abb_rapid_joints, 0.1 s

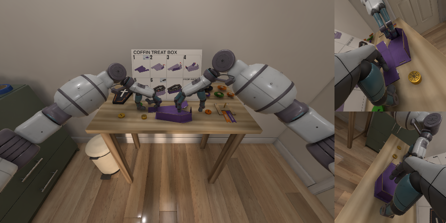R joints 97 41 -50 98 93 -84 -37, 735 -119 61, 0 -3 -100, 6 100 -3, 84, tips 22 7 153, 30 112 155, 6 110 155. L joints 96 38 -54 87 97 -73 -46, 802 96 8, 1 -12 -99, -10 99 -12, 27, tips 24 -25 133, 25 -91 135, 8 -54 93. Torso joints 305. Base. Head 0 40. Camera 256 0 444, 77 0 -64, 0 -100 0
T_ROB_R: MoveAbsJ [96.9,41.2,-50.5,98.5,93.2,-83.8,-37.1], vmax, fine, tool0;
T_ROB_R: g_MoveTo 83.8;
T_ROB_R: Set_thumb [21.7,6.7,153.5];
T_ROB_R: Set_index [29.6,111.8,154.9];
T_ROB_R: Set_middle [6.1,109.9,154.6];
T_ROB_L: MoveAbsJ [96.2,37.9,-54.3,86.6,97.4,-72.9,-46.4], vmax, fine, tool0;
T_ROB_L: g_MoveTo 27.0;
T_ROB_L: Set_thumb [23.9,-25.3,133.4];
T_ROB_L: Set_index [24.6,-91.0,135.0];
T_ROB_L: Set_middle [8.4,-54.5,93.0];
Set_torso [304.6];
Set_base [0.0,0.0,0.0];
Set_head [-0.3,40.1];

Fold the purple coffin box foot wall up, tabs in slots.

T_ROB_R: MoveAbsJ [96.0,41.3,-50.6,98.4,92.6,-83.1,-37.6], vmax, fine, tool0;
T_ROB_R: g_MoveTo 80.8;
T_ROB_R: Set_thumb [21.6,8.7,153.5];
T_ROB_R: Set_index [29.6,110.8,154.9];
T_ROB_R: Set_middle [6.1,108.1,154.5];
T_ROB_L: g_MoveTo 27.1;
T_ROB_L: Set_thumb [23.9,-25.3,133.3];
T_ROB_L: Set_index [24.1,-90.8,135.0];
T_ROB_L: Set_middle [8.4,-54.5,92.9];
Set_base [0.0,0.1,0.0];
Set_head [-0.4,40.0];
